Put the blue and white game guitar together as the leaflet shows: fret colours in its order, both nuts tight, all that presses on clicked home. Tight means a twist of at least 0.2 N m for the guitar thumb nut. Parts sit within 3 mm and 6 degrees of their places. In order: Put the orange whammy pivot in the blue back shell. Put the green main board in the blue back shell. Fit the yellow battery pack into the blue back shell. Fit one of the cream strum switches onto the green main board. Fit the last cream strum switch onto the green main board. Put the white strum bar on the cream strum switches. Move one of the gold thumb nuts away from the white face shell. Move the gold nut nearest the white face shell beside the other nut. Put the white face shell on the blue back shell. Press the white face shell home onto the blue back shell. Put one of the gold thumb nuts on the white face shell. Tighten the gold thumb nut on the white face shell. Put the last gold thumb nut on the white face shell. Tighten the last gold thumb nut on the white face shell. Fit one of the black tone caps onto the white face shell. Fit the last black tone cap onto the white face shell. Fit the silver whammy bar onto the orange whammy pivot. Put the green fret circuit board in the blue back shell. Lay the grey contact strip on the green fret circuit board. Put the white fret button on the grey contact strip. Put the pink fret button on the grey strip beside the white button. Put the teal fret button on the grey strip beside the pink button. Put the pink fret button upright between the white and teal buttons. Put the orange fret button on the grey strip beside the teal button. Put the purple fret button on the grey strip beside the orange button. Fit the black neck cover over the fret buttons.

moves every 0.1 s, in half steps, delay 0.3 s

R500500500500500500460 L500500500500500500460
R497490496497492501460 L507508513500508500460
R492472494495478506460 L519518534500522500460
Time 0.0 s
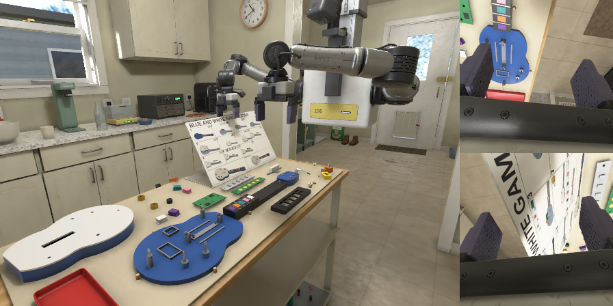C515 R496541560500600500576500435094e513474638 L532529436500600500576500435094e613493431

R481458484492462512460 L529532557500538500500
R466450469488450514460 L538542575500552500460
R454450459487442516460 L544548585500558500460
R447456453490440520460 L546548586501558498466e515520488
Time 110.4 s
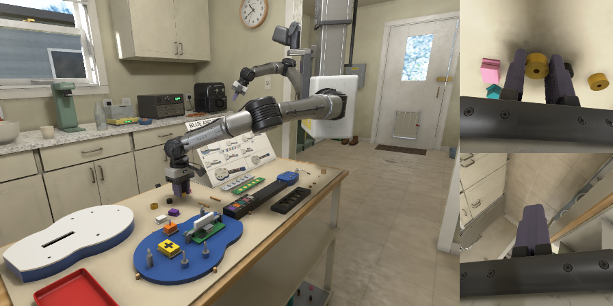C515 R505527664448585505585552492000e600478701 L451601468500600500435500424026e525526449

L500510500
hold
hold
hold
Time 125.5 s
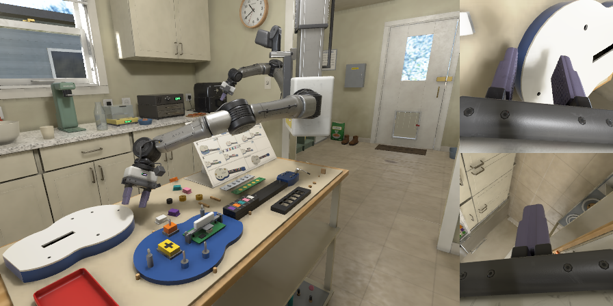C515 R486527680448585505585552492000e581478717 L422589426485581443425453453043e505528466

B526481499
B521485499
hold
hold
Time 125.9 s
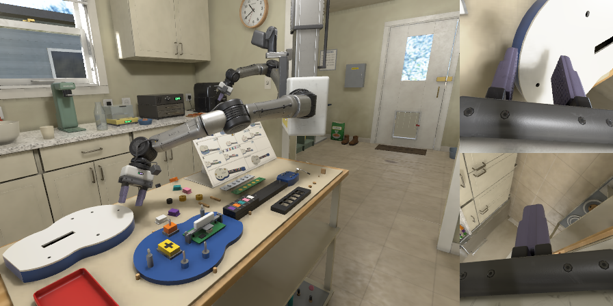C515 R478527687448585505585553492000e574478723 L414589433485581443425453454043e498528473

hold
hold
hold
hold
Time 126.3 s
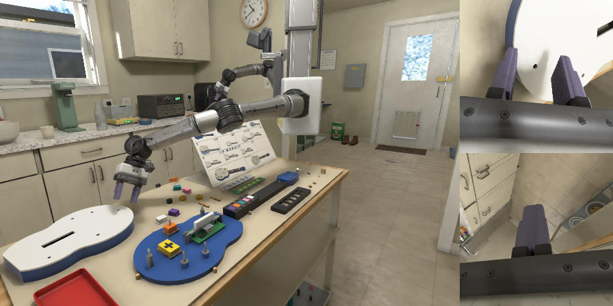C515 R477528688448585505585552492000e571478725 L413590433485581443425453453043e496528474

hold
hold
hold
L500508500
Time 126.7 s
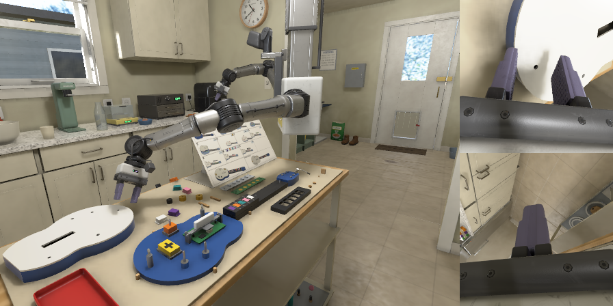C515 R476528688448585505585552492000e572478725 L412589434485581443425453454043e496528475

L501516498
L500526500
L498532499
L498528499
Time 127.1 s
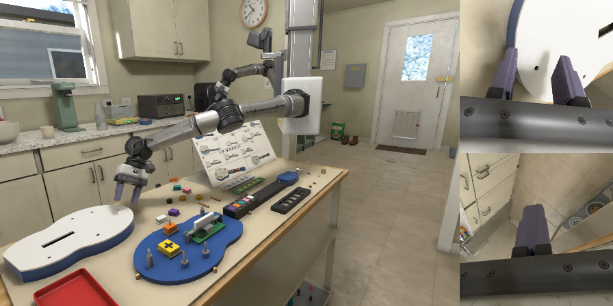C515 R476527689448585505585552492000e572478725 L412591434485581443425453454043e496529475

L500522500
L500516500
L500510500
L501508503
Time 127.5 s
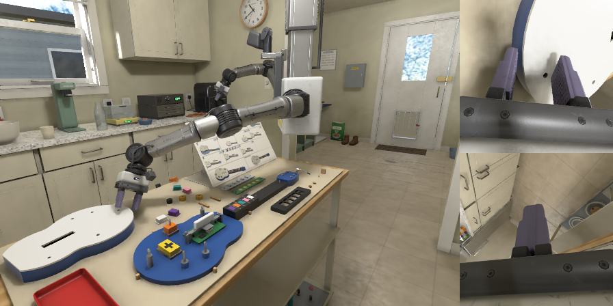C515 R476527689448585505585552492000e572478725 L412598434485581443425453454043e494534477

L502508505
L504510506
L506514510
L508518515
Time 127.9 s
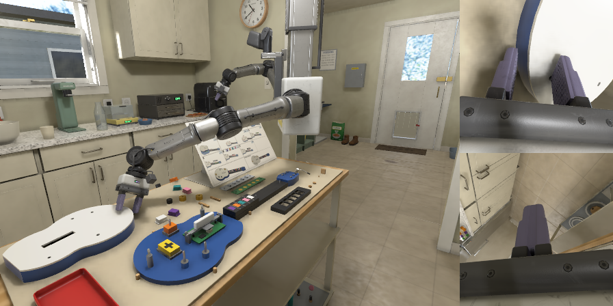C515 R476527689448585505585552492000e572478725 L412599434485581443425453454043e494535477

L510522521
L512522524
L514520530
L514520530
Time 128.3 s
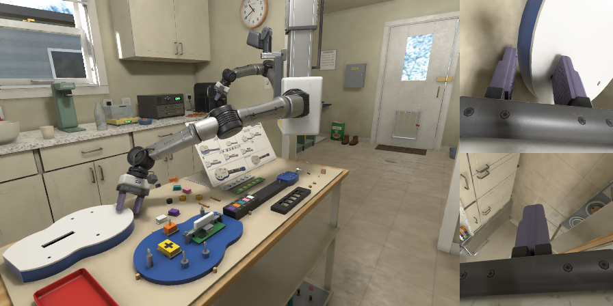C515 R476528688448585505585553492000e572478725 L412599435484580442426451453045e495534476

hold
hold
hold
L510520521
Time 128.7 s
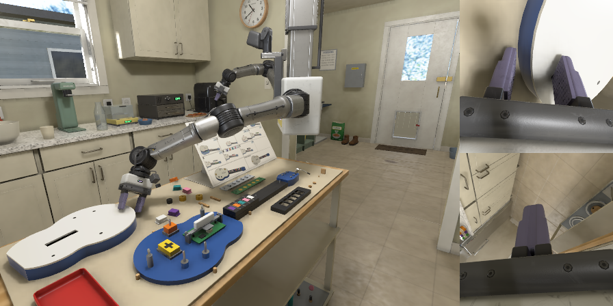C515 R476528688448585504585553492000e572478725 L413599437484579441427450453045e496533474

L511520526
L514520534
L517520542
L520520548
L522520545
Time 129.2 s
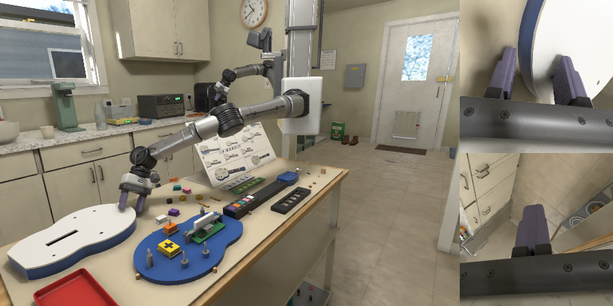C515 R476528688448585504585553492000e572478725 L413599437484579441427450453045e497532474

L521520542
L521520542e510506489
L521520542e510510489
L520520539e505504494
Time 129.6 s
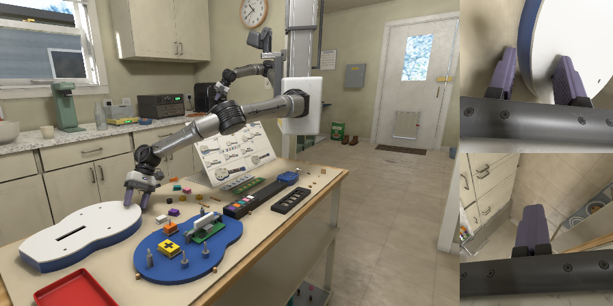C515 R476528688448585505585553492000e572478725 L416599444484579441427450453045e498529471

L519520541
L520520544
L522520545
L521520542
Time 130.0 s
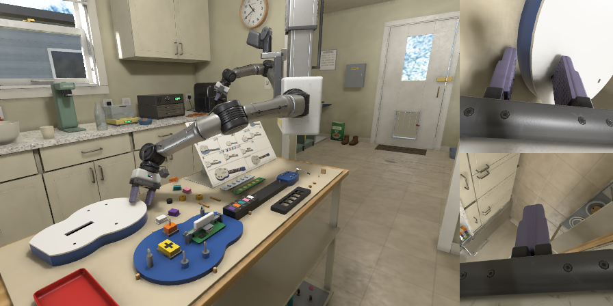C515 R476528688448585504585552492000e572478725 L418599451484579441427450453045e500529469

L522520540
L522520540
L521520542
L521520542
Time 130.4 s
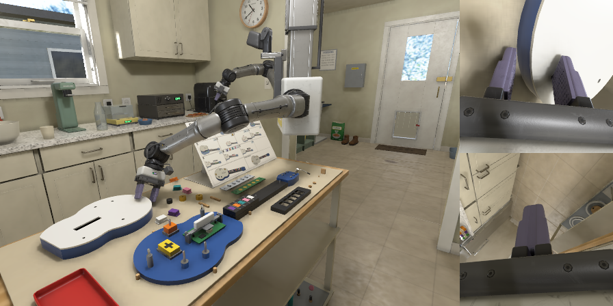C515 R476527688448585505585553492000e572478725 L420599456484579441427450453045e501528468

L521520542
L521520542
L522520540
L521520538e496498504
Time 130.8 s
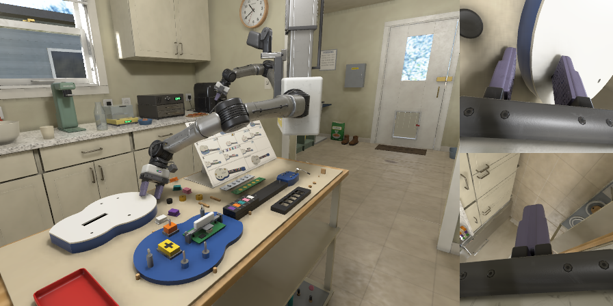C515 R476528688448585505585553492000e572478725 L423599462483579441427450453045e501527468

L520520532e498496504
L516518526
L511510514
L507500508
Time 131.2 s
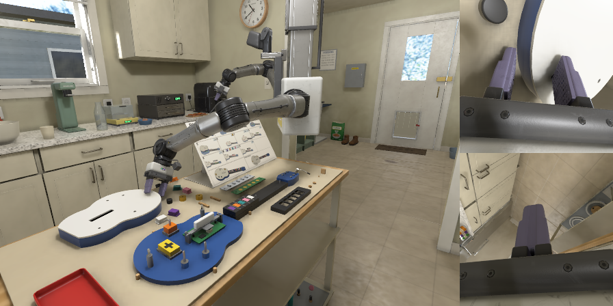C515 R476528688448585505585553492000e572478725 L425599468483579441427450453045e501526468

L505490503
L503482499
L499484497
hold
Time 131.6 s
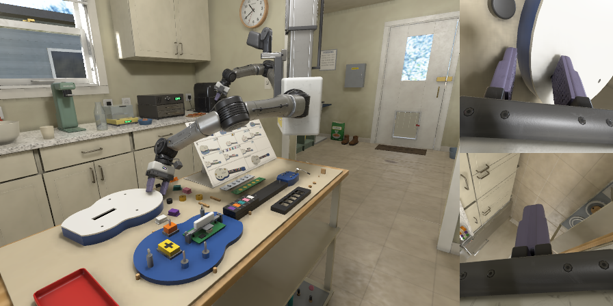C515 R476528689448585505585552492000e572478725 L426599469484580442426452453043e501525467

hold
hold
hold
L500490500500500500540
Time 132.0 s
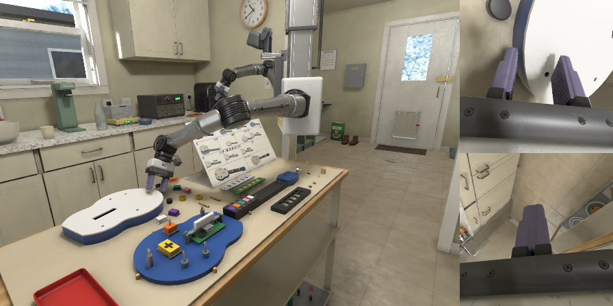C515 R476527689448585505585552492000e572478725 L426596468485581443425453454043e502524467

L500476500501502498540
L502452496502506496540
L506432488502510492540
L519428467501512489540e531462471
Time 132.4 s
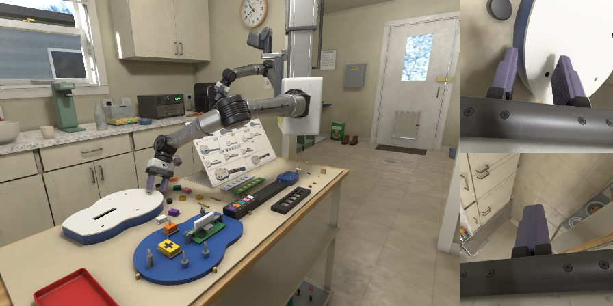C515 R476527689448585505585552492000e572478725 L426594469485581443424454454043e502523466

L529434447502514487540
L539458428504514488533
L547484416504514488500
L550498411502514487500
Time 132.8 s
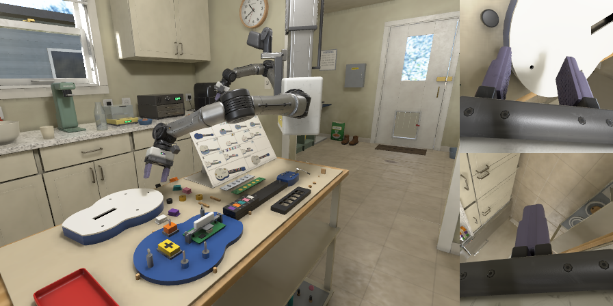C515 R476527689448585505585552492000e572478725 L430579462486583445417460461068e509516460

L550504411502516487500
L547506412503516490500
L547506412503514490500
L550508411503514490500e555506472
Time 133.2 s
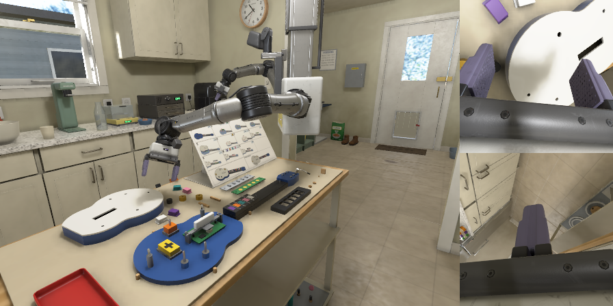C515 R476527689448585505585552492000e572478725 L439577445488585449411468468092e523517449

L550508411503516490500
L550506411501516489500
L549506413501514489500
L547504412503514490500
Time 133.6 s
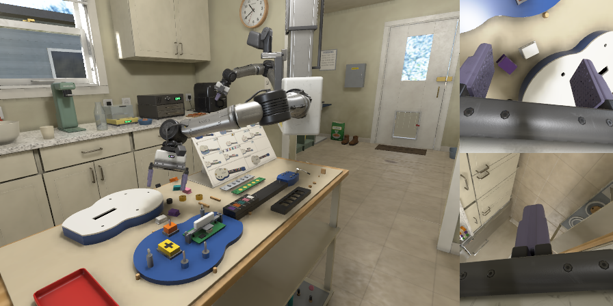C515 R476527689448585505585552492000e572478725 L449578426488587452405475478092e536520442

L547506412504516488500
L550506411504516488500
L549506413503516490500
L549506413502516492500
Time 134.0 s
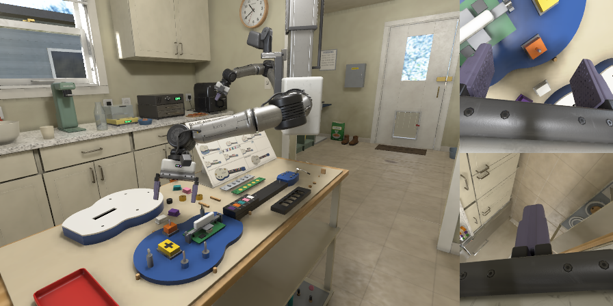C515 R476527689448585505585552492000e572478725 L460580406490589455402484489092e545523439

L550506411503516490500
L548504410503516490500
L547504412502516492500
L544504417504516493500
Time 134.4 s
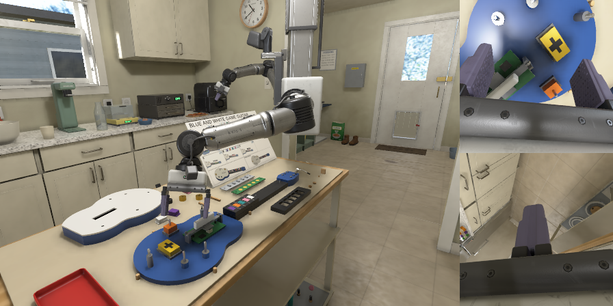C515 R476527689448585505585552492000e572478725 L472581384492591459400493503092e549525438

L541506424504516493500
L531504444501512494500
L517502466500506496500
L505500485
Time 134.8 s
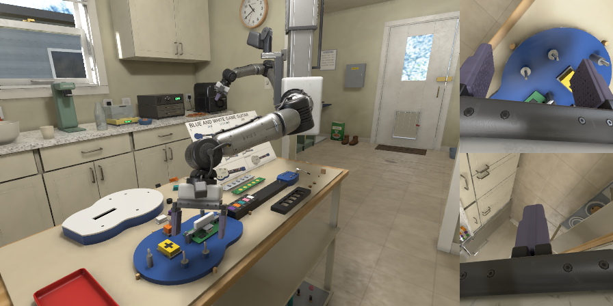C515 R476527689448585505585552492000e572478725 L482582366493593463401498515092e543526439

L500500496
hold
hold
hold
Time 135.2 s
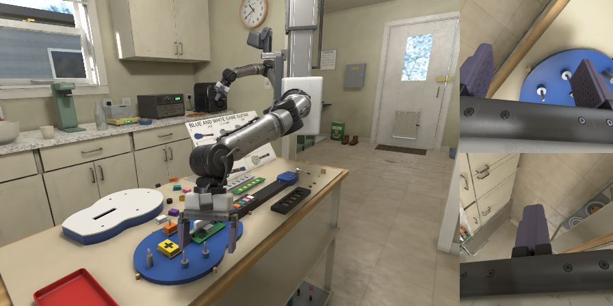C515 R476527689448585505585552492000e572478725 L484582361493593463402500518092e538527441

B500500499
B502499491
B505496475
B509493458
B512492445
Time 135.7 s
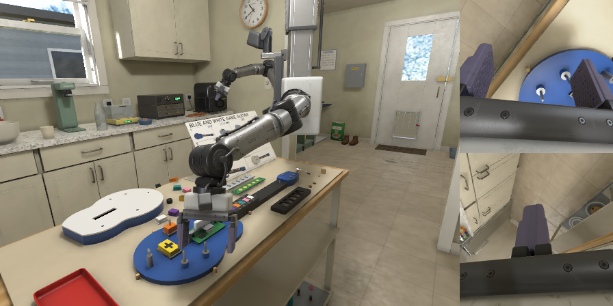C515 R478528691448585506585552490000e573478725 L480582363493593463402500519092e537527441

B514492437
B515492435
B514493439
B512495448
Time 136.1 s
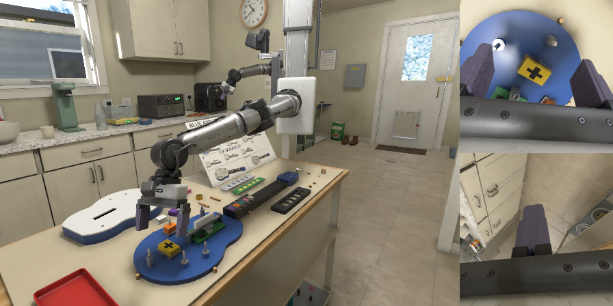C515 R490527710449585513582553478000e590478730 L444582386487593465406500534092e511527455

B510497461
B506498478
hold
hold
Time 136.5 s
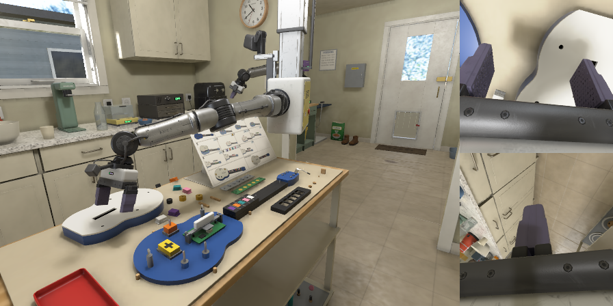C515 R506527727452585521578553465000e608478731 L409583415482593467412500548092e485527472

hold
hold
hold
hold
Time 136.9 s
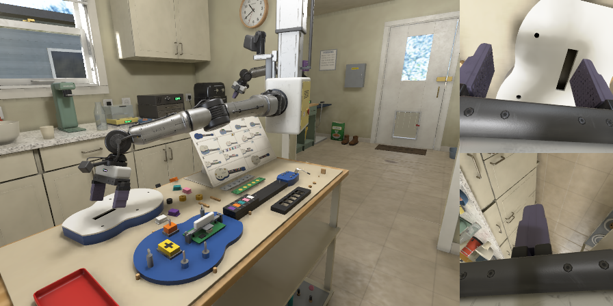C515 R507528728452585522577552464000e609478731 L407582416482593467413500549092e484527474

hold
hold
hold
L503512513
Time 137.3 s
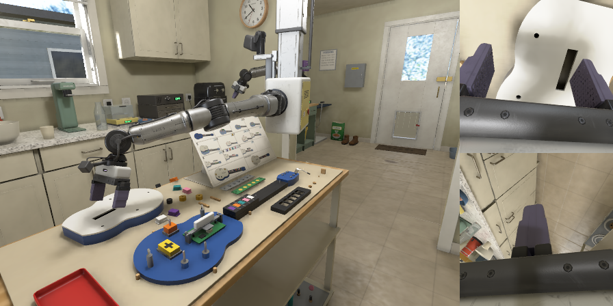C515 R507527728452585522577552464000e609478731 L406582417482593467413500549092e484527474

L503526524500502500500
L503544524
L502556519
L496558504
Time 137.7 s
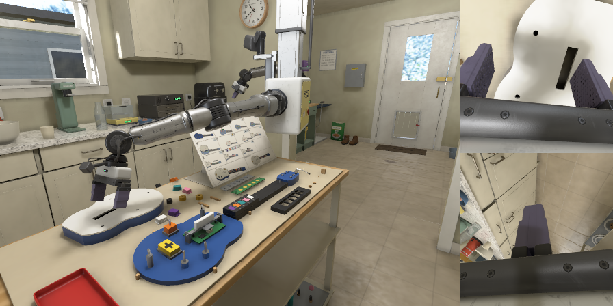C515 R507528728452585522577552464000e609478731 L407586420481593468413500550092e486527472

L491550491
L492534489
L495518493
hold
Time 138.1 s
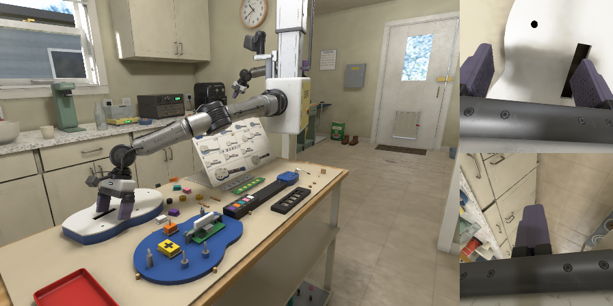C515 R507527728452585522577552464000e609478731 L406597420481593468413500550092e482532475

L501502498
hold
L500500500
L500500500500502500460
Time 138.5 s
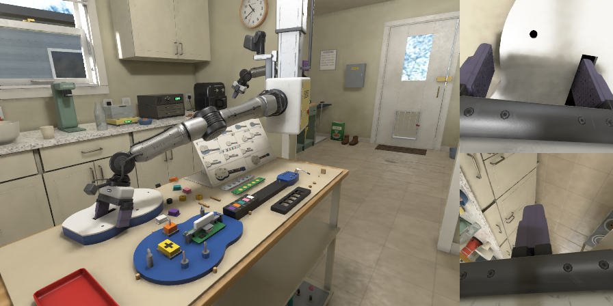C515 R507527728452585522577552464000e609478731 L406600419481593468413500550092e480535478

L500500500500502500460
L500500500500500500460
hold
L501500498500500500460
L501500498500500500490
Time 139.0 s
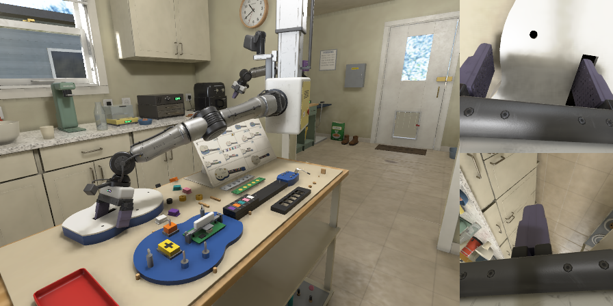C515 R507527728452585522577552464000e609478731 L405600420481593468414500551083e480535478

L501500498500500500490
L501494498500500500490
L501488498
L500478500
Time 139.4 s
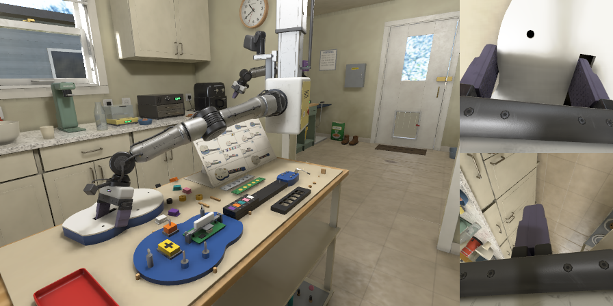C515 R507527728452585522577552464000e609478731 L405600420481593468414500550083e480535478

L499472502
L500474500
L500480500
hold
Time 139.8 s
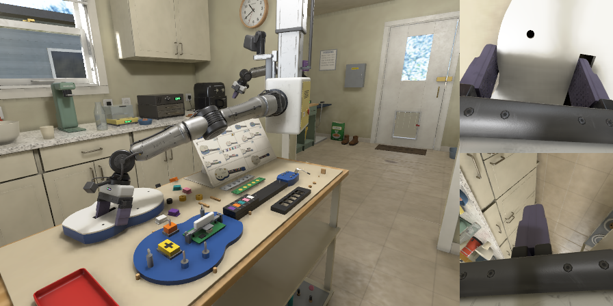C515 R507527728452585522577552464000e609478731 L406597419481592467414501550083e481533476

hold
hold
L499496506502492501500
L499496515502482501500
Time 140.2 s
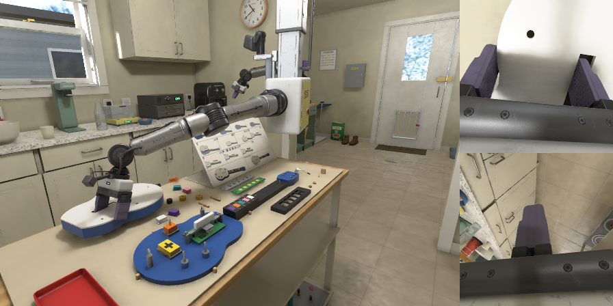C515 R507527728452585522577552464000e609478731 L406594419481593467414500550083e482531476

L500496522503474499500
L503496526503470499500
L502496528504468502500
L502496528504468502500
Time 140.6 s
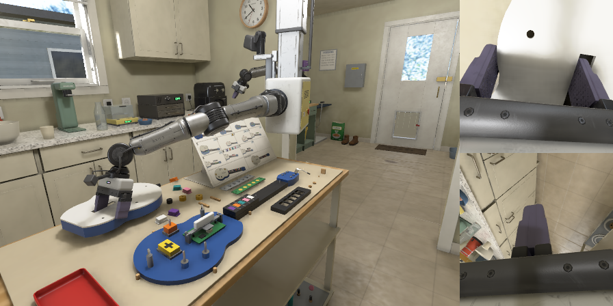C515 R507527728452585522577552464000e609478731 L406593421484592465409500542083e482530476

L503498529503468499500
L501498530503468499500
L501496530502468501500
L501496530502468501500
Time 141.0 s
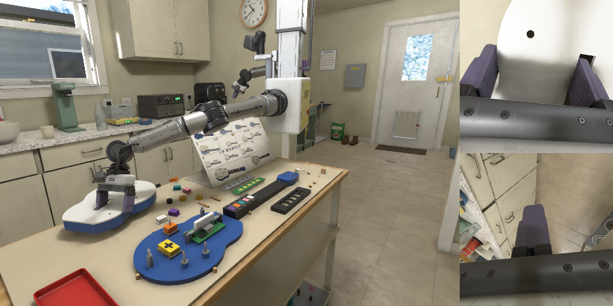C515 R507527728452585522577552464000e609478731 L406593428495593463401500515083e481529476

L501496530502468501500
L501496530502466501500
L501496530502466501500
L501496530502468501500
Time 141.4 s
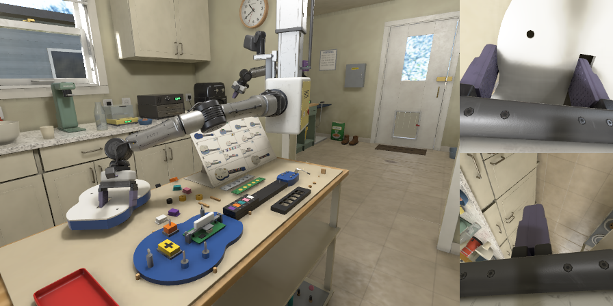C515 R507527728452585522577552464000e609478731 L407593435504593463401500489083e479529478

L501496530502468501500
L501498530502468501500
L499498529502468501500
L499496529502468501500e485494517
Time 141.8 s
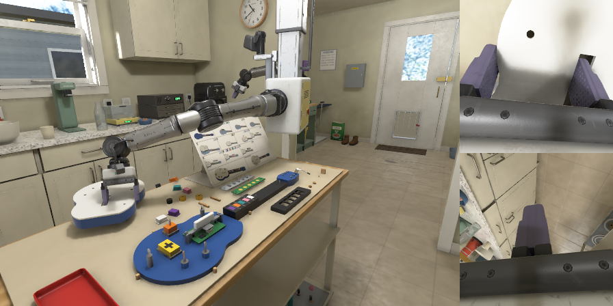C515 R507527728452585522577552464000e609478731 L407592440512593465406500467083e476529481

L501496530501466503500
L499496529499466502500
L501496530500468500500
L500496531502468501500
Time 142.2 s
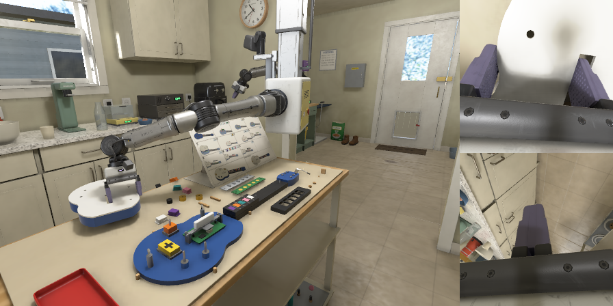C515 R507527728452585522577552464000e609478731 L408592448522593470419500441083e473528485

L499496529501468503500
L499496529501468503500
L498496530501466503500
L498498530499466502500
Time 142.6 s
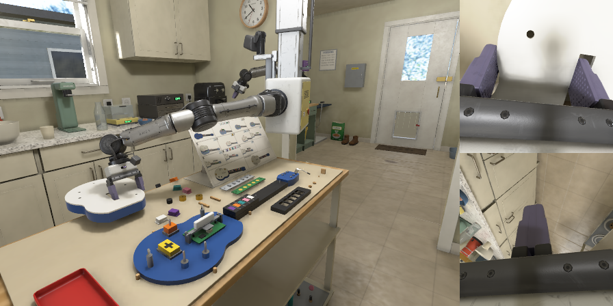C515 R507527728452585522577552464000e609478731 L408592454529593477437501422083e471529488

L498498530499468502500
L498496530500468500500
L499496529502468501500
L498496530501468503500
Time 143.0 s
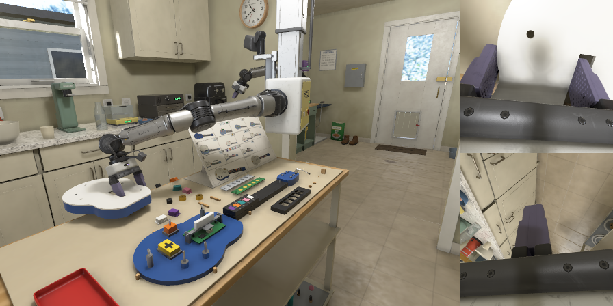C515 R507527728452585522577552464000e609478731 L408592460533593484456500410083e469530490

L499496529499466502500
L497496528499466502500
L496496529499468502500
L498496530499468502500
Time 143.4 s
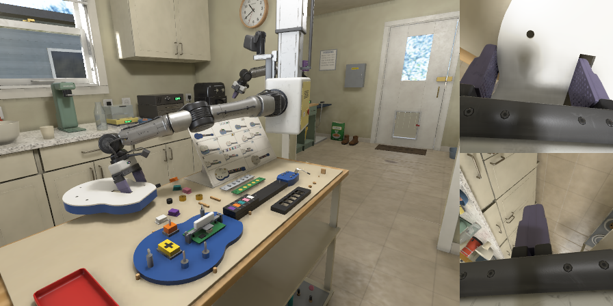C515 R507527728452585522577552464000e609478731 L409591467537593493481501402083e469530491

L498498530499468502500e501492498
Re500500500 L498498530501468503500e501490498
L495498531499466502500
L499496529499466502500
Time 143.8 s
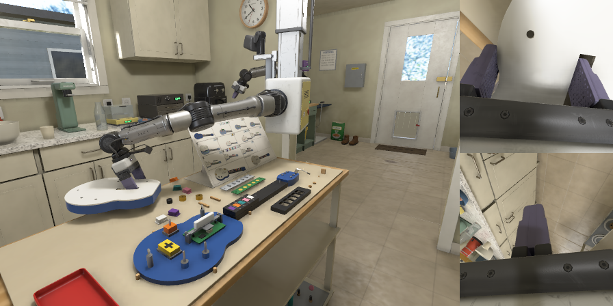C515 R507527728452585522577552464000e609477731 L409591475537593504510500400083e469530490

L497492528499468502500
L497496528500468500500
L496498525500474500500
L498498517499480502500
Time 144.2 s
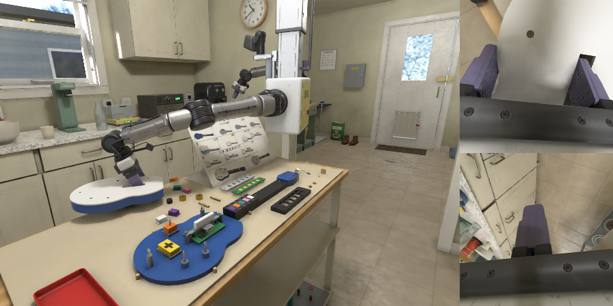C515 R507527728452585522577552464000e609478731 L408591481535593513532501405083e471528488

L498498508
hold
L498498499497500501500
hold
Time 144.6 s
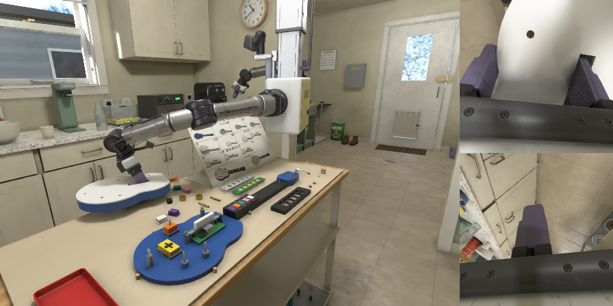C515 R507527728452585522577552464000e609478731 L408591486532593519549501413083e472528486

hold
L498498499498500499500
hold
R500496500 L498492499
